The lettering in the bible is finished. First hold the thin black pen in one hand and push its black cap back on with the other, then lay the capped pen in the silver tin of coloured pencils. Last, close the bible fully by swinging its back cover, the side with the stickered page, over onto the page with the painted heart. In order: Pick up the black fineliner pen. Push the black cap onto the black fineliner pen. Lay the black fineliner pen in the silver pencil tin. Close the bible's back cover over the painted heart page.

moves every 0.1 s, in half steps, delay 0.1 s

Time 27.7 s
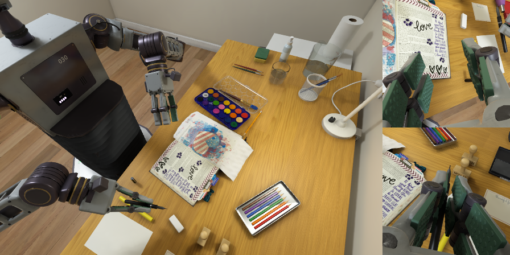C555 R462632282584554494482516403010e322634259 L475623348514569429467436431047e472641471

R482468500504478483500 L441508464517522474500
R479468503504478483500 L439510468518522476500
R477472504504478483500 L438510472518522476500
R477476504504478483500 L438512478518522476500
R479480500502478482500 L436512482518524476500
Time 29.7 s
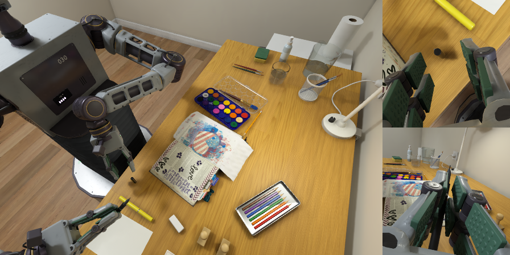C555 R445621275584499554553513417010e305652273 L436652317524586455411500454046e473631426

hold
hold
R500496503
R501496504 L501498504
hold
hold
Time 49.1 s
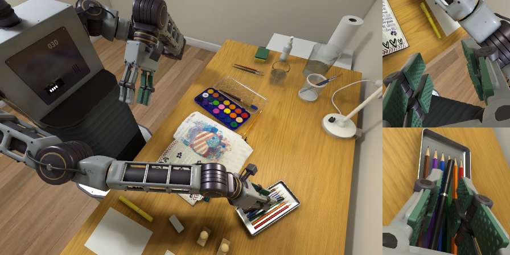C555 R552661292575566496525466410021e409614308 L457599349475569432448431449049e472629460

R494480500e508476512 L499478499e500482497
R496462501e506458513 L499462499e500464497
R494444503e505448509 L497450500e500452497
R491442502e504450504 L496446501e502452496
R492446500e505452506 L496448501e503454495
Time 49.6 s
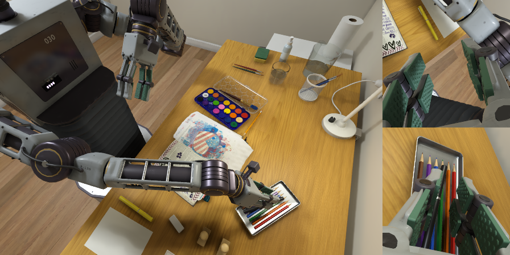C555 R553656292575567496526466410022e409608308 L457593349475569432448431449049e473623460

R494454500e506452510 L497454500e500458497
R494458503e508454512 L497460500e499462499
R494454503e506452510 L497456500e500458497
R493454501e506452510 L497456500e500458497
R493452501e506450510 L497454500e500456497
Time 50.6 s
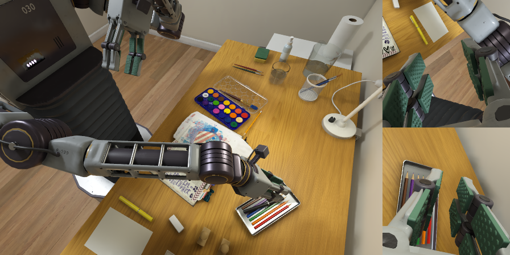C555 R552633292574567496526466410022e409586308 L457570349475569432448431449049e472600460

L497498500
R494496500
hold
hold
R485496508505506503500 L493518501501496501503
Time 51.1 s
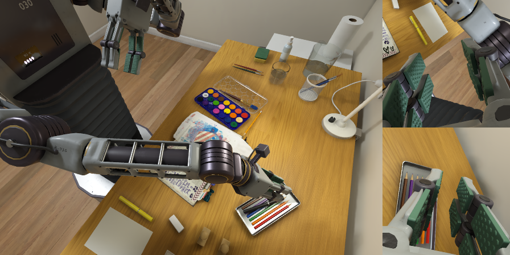C555 R552632292574567496526466410022e409585308 L457569349475569432449431449049e472599460

R478500514509512508500 L490544501501490504500
R469504522515520511500 L495572494501484507500
R463504528519526512503 L501588489500480508500
R460508530522528515500 L501600486500480508500e460552539
R459510529520530517500 L498602489501480507500e457552536
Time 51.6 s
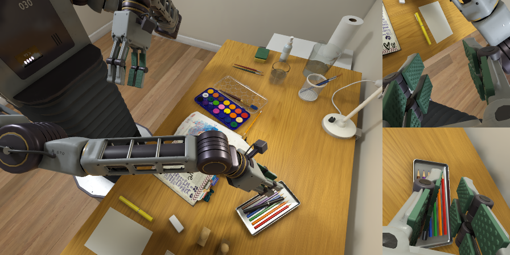C555 R547633296569572493515476404025e406588305 L457583348479568430457429444052e468606467

R459510532520530517500 L492602494500480508503
R457512530519532515500 L483604502500480508504
R457514530518532514500 L478602509500482508500
R457514530516532515503 L472600514498482507500
R457516530516534515500 L468598518498482507500e440532553
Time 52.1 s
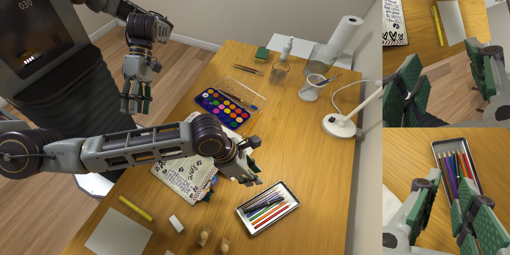C555 R537637303555583489490494401025e404592304 L455611347486567427473426438056e455617479

R459520532516534515500 L463596522500482508500e437530553
R456522531513534515500 L459592526500482508500
R457522530513534515500 L454590533500482508504
R456524531512536513500e505506514 L448586538498482510500
R457524530509536513503e506502513 L447578542497482508500
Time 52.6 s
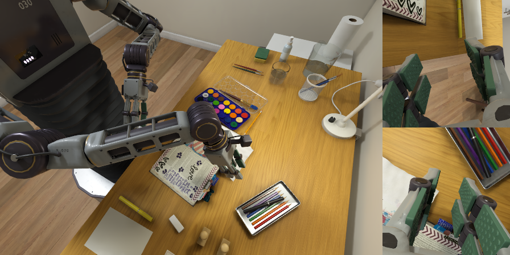C555 R527642311540590485461503408028e404595306 L446636353493565424489424436057e439623494

R463518525508528512500e506496510 L453560537498484507500
R472512517505520509500e507490505 L464542529500488506500
R484506509504512504500e507488502 L481518514500494503500
Re505494503 L493506504
hold
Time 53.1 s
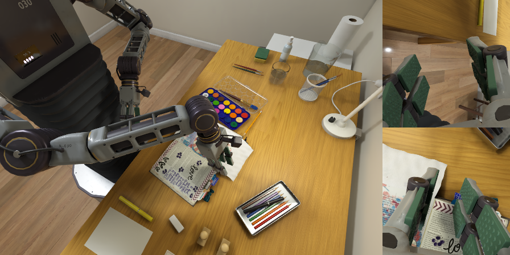C555 R519647317529594483441503419031e404595306 L436651362498563423500423437060e426623506

L499498499500500500500
hold
hold
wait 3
R496496498
R495496497
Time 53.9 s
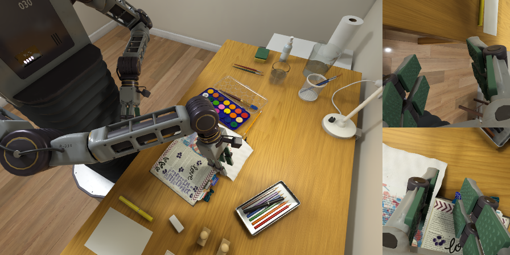C555 R519648317528595483441503420031e404595306 L436651362499563423501423437060e426623506

hold
hold
hold
R497504497500500500492
R500514494500500500479
R502526493
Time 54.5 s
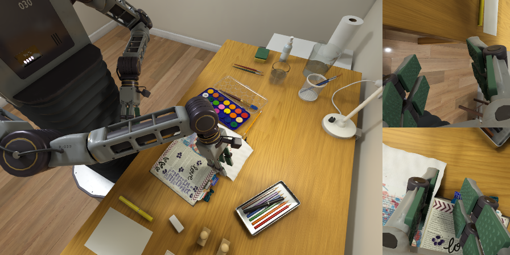C555 R519648316528595483441503420030e404595306 L436651362498563423501423437060e426623506

R506534492500498500482
R506536492
R506536492
R505532493
R503530495499500499500
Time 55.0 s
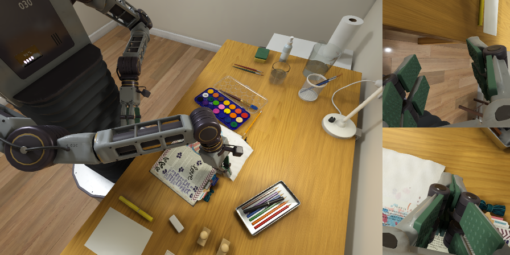C555 R521657314528595483441503419000e405596309 L436651362499563423501423437060e426623506

R500526497
R495522497500502500500
R487510501500504500500
R476500503500506500500
R464496505500506500500
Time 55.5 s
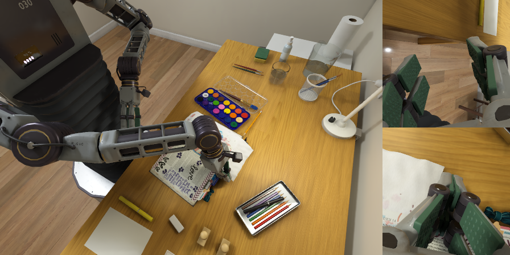C555 R521664314527595483440503420000e405597312 L436651362498563423501423437060e426623506

R453498507501508499500
R446500511501510499500
R444502512501512501500
R447502513501512501500
R447502513501512501500
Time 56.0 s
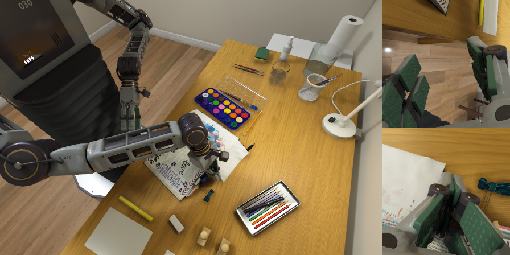C555 R511663315527594480434503425000e397604303 L436651362498563423501423437060e426623506

R444502515500512503500e476508473
R448502514500512503500e480504478
R457502512501510501500e484506485
R468502510501508501500
R480502505
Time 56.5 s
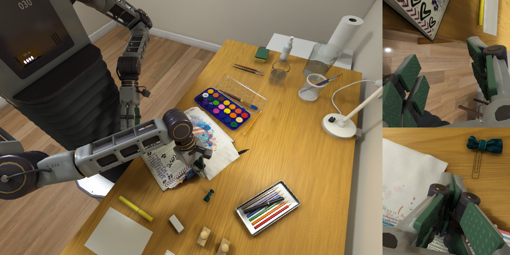C555 R499663318525594478426503433000e391607296 L436651362498563423501423437060e426623506

hold
hold
hold
hold
hold
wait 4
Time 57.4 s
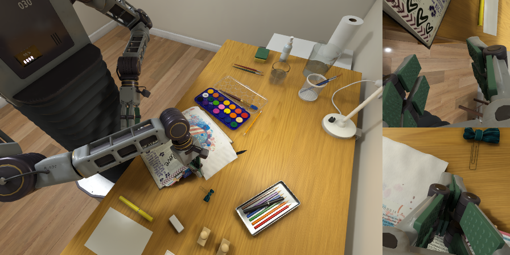C555 R497663318524594477425503434000e390607295 L436651362498563423501423437060e426623506

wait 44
R497488500 L497506500493500501497
R496474498 L497516500484500501493
R499452496 L497530500473500500500
R499438493 L497534497466500501495e477488526
R492436485 L499538499464498502500e480492520
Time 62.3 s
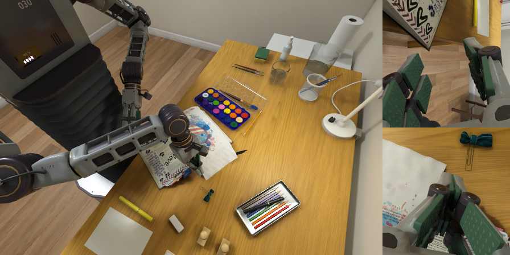C555 R497657318524594477425503434000e390606294 L435656361498552415501415448050e424621510

R484442476 L499532499466498501500e509486510
R483452475 L497526500472500501495e542476502
R486464478 L497516500482500500500e555474496
R487478482 L501512501489498499500e554476492
R487482485 L497508500492500500500e556476488
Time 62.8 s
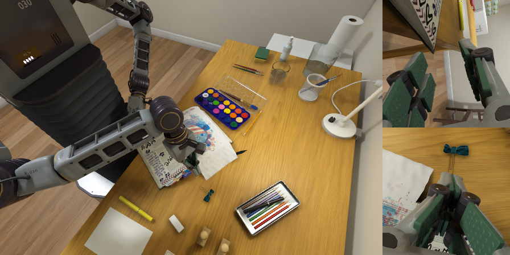C555 R494645313524594477425503434000e388602289 L435663361498530405502405470043e427616512

R487480485 L496508498492500500500e562472482
R488480487 L499508501493500501500e564470478
R487480485 L501512504493500501500
R487480485 L500508503492500500500
R484476482 L497508500490500501497
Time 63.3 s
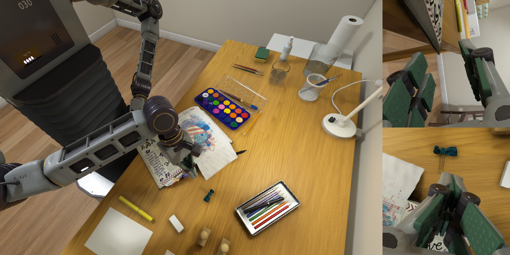C555 R492642310524594477425503434000e386601285 L436666362499523403502403477043e441610509

R472460466 L496512498487500501500
R459438448 L497514500484500501500
R451426436 L497510500489500499500
R450428438
R460442450
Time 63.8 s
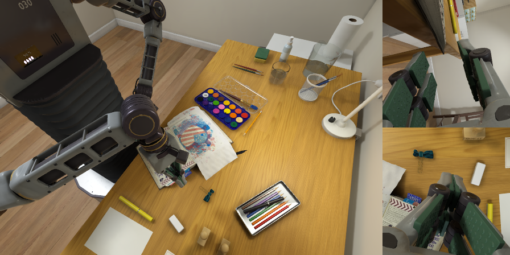C555 R483628298524594477425503434000e379597277 L436669362499512401502401488040e446610504

R471458464 L497498500
R484476482
R493490493
hold
R499496501500502500500
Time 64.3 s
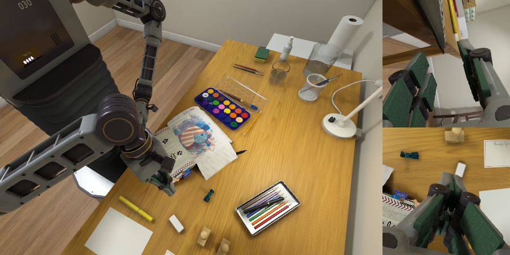C555 R478621291524594477425503433000e373594272 L436669362499512401502401488040e446610504

hold
hold
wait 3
R500498500
hold
R499498501
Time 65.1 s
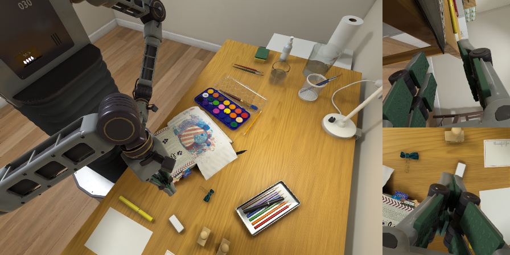C555 R479621292524594477425503434000e374594272 L436669362499512401502401488040e446610504

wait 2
L497498494
L496498487500502500496
L497498479
L497498473500500500494
L497496470
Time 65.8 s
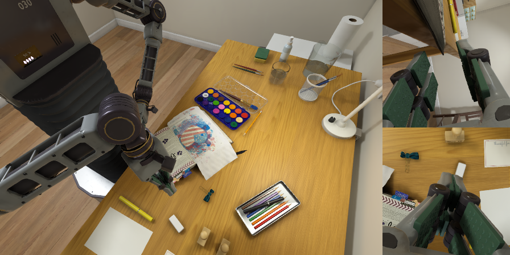C555 R479621292524594477425503434000e374594272 L436670359498512401502401488035e446611503

L499496472
L497498476
L498498483
L498498491
hold
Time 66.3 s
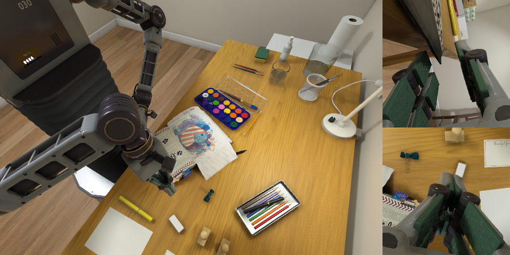C555 R479621292524594477425503434000e374594272 L436670352498512401502401488033e445616498

hold
L499496501500500500467
hold
hold
hold
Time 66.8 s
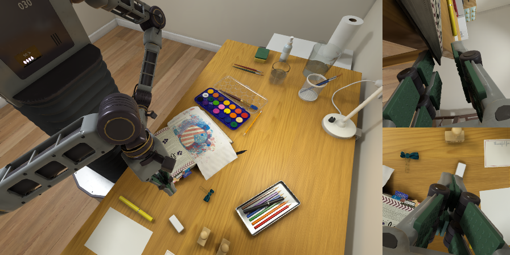C555 R478621292524594477425503434000e374594272 L436670352498512401502401488025e445616498

hold
hold
hold
hold
L499486496498498507500
L502476490494496514500
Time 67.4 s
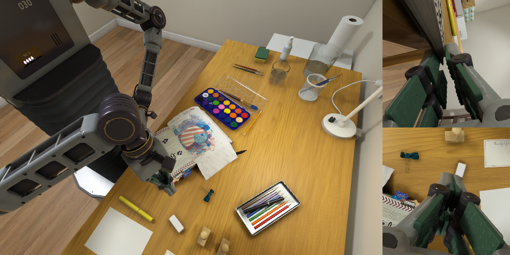C555 R479621292524594477425503434000e374594272 L436670352498511401502401489011e446616498

L508462479489490521500
L516454473484484525500
L522450464484478527500
L526454463484476527500
L529456463486476526500
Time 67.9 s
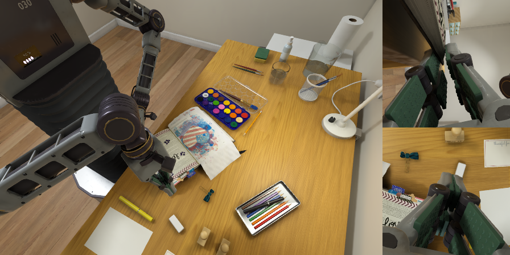C555 R478621292524594477425503434000e374594272 L438661346507500400520402502011e443620495

L532460464486476523500
L533462462487474522500
L536464462489474523500
L534464467489476523500
L534464475486480520510e478526466
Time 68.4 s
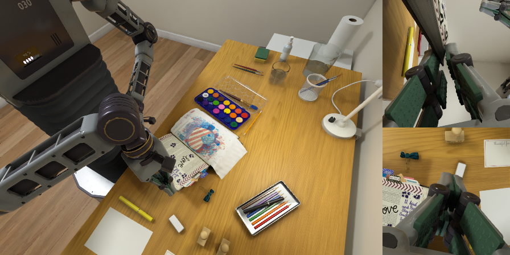C555 R478621292524594477425503434000e374594272 L446651336530489405537410522011e432631488

L529462487485486519509
L524458503483492520507
L521456511480496523500
L520456517479496524500
L523456520477496526500
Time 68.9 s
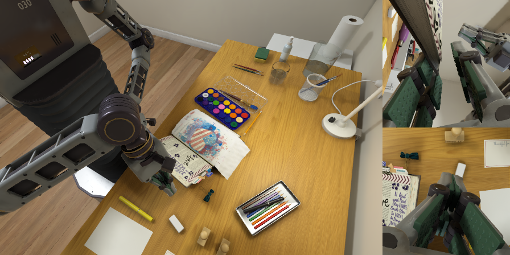C555 R479621291524594477425503434000e374594272 L453642334543483411548421538024e429635484

L526456523476494527500
L530458524474494528500
L530460527476494530500
L532462530476496530500
L532466530476496530500
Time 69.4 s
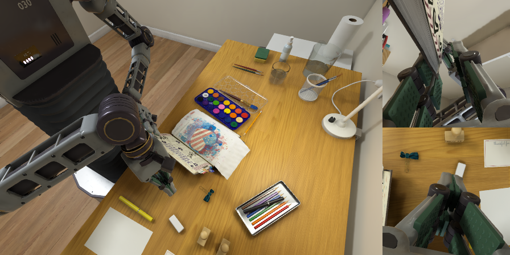C555 R478621292524594477425503434000e374594272 L460632339552476418563445555024e428634487

L532472533474496531500
L533476537475496533500
L533480540477498531500
L533484540477498531500
L534486542477498531500
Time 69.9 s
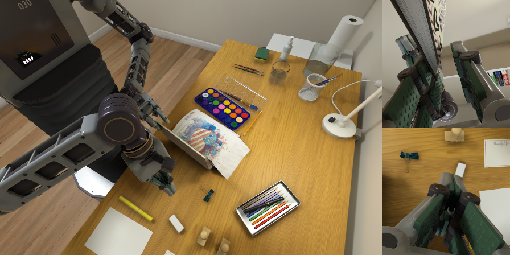C555 R478621292524594477425503434000e374594272 L470624349562475425573482566024e427632492

L532490541477500531500
L529494538476500530500
L528496537476500530500
L528500537477500531500
L527502540478498533503
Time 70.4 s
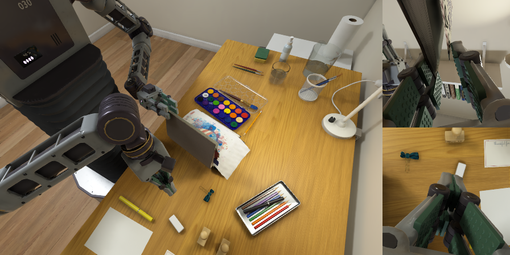C555 R478621292524594477425503434000e374594272 L478623359568478430573517566024e427628499

L530506543478496533500e500484521
L534512544478496533503
L537518547477494531500
L537524547477492531503
L537528547478490530500
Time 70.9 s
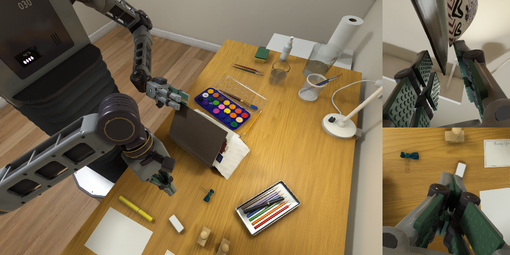C555 R479621292524594477425503434000e374594272 L487626370576486436561550561030e426623506

L537534545478490530503
L536544543487490530500
L533552537497488532500
L528554531505490530503
L523552523507492526505
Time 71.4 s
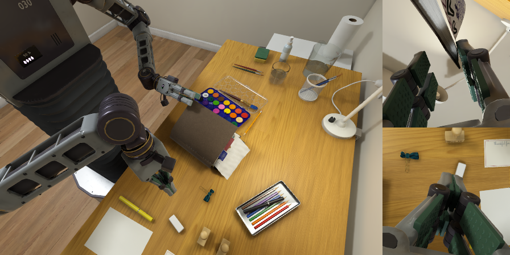C555 R479621292524594477425503434000e374594272 L497637382583499444538573557036e423621510

L517548517509494522500
L513542515509496519500
L509532516508498515500
L506522516505498512500
L502508520
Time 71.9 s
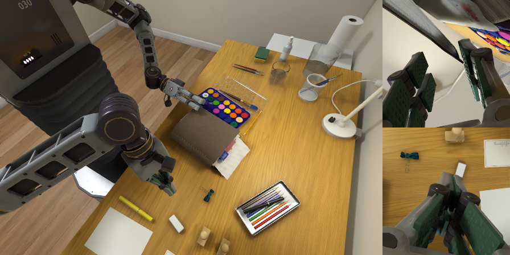C555 R479621292524594477425503434000e374594272 L502649387584519449521575563042e425619511

L500500521
L499496523
L499496523
L499498520
L499498514
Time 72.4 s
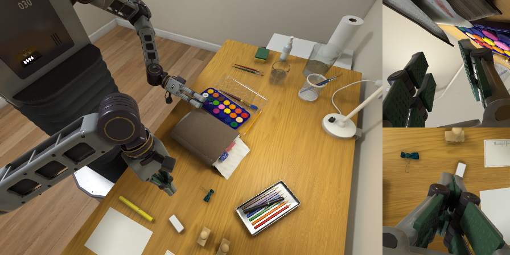C555 R478621292524594477425503434000e374594272 L503650392584522450519575564042e425615515

hold
hold
hold
L497484503501500501507
L498470504501500501519
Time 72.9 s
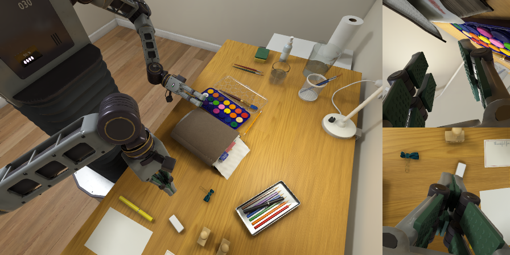C555 R479621292524594477425503434000e374594272 L503651394584522450519575564042e425613516

L498452507
L498440507501500499521
L498432507
L500434508499500499511
L498446507
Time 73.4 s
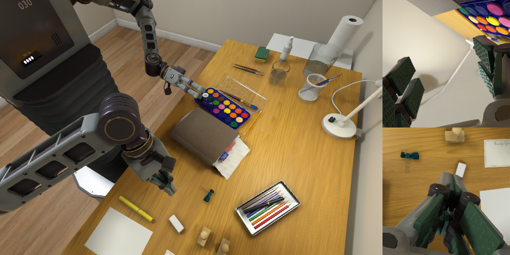C555 R479621292524594477425503434000e374594272 L503639396584522450519574564074e429606520

L498462504
L499478501
L499490501
hold
hold
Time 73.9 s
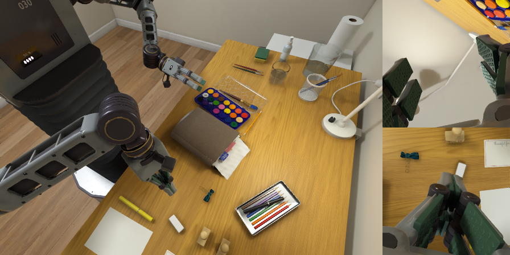C555 R479621292524594477425503434000e374594272 L503631397584522450519575564080e432600522

R497496500500500500540
R497496500500500500540
R497498500500500500540
R497498500500500500540
R497498500500500500532
hold
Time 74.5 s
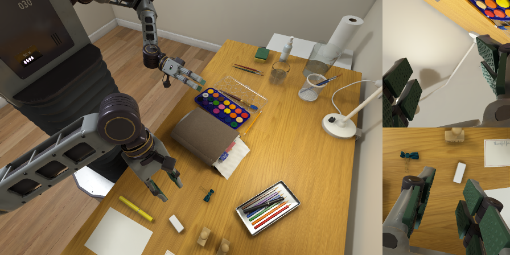C555 R479621292524594477425503434039e374594272 L503631397584522450519575564080e432600522

hold
hold
hold
hold
L497496500
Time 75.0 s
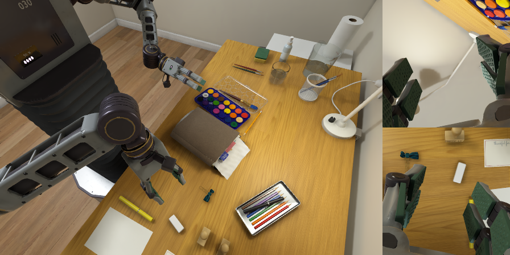C555 R479621292523595477425503434060e374594272 L503631397584522450519575564080e432600522

hold
hold
hold
hold
hold
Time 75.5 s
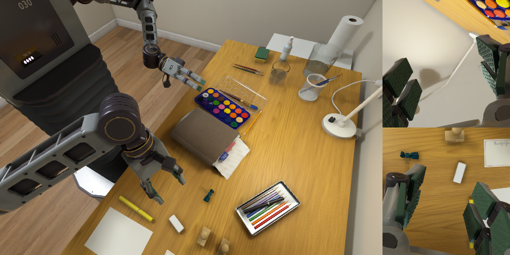C555 R479621292523595477425503434060e374594272 L503631397584522450519575564080e432600522

done
